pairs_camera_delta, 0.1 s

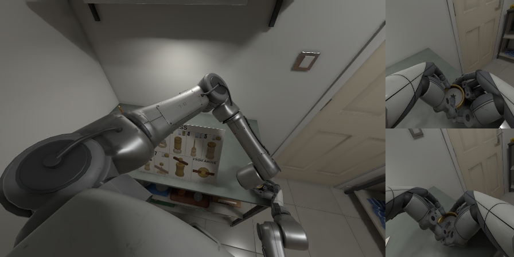R 330 275 656, -46 -16 87, 84 -39 38, 37, tips 13 14 134, 17 87 136, 7 48 68, -11 46 60. L 325 263 654, 27 75 60, -45 65 -61, 15, tips 16 -28 122, 18 -71 124, 7 -47 79, -11 -43 70. Base. Head 32 47. Camera 684, 0 -68 -73

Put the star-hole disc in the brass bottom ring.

R: position x=+1 y=+2 z=+2 rotation rx=+0.0 ry=+0.4 rz=-0.3 grip=-15 thumb thumb_x=+4 thumb_y=+27 thumb_z=-5 index index_x=+2 index_y=-27 index_z=-5 middle middle_x=+0 middle_y=+0 middle_z=+0 ring ring_x=+0 ring_y=+0 ring_z=+0 | L: position x=+1 y=-2 z=-2 rotation rx=+0.0 ry=+0.0 rz=+0.0 grip=+16 thumb thumb_x=-2 thumb_y=+12 thumb_z=+1 index index_x=-2 index_y=-12 index_z=+1 middle middle_x=+0 middle_y=+0 middle_z=+1 ring ring_x=+0 ring_y=+0 ring_z=+1 | base forward=+0 left=+0 turn_left=+0.0
